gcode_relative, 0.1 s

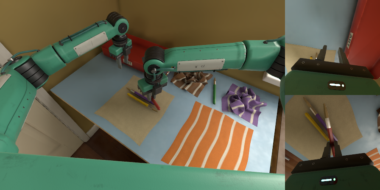R 486 -9 64, 0 0 -100, 54 -84 1, 13. L 676 147 82, 0 0 -100, 85 -52 0, 40. Base. Head 4 54. Camera 129 6 573, 58 4 -81, 7 -100 0

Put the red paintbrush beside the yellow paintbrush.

T1 G91 G1 X2.8 Y7.4 Z-2.2 A0.0 B0.2 C4.4 S10.2
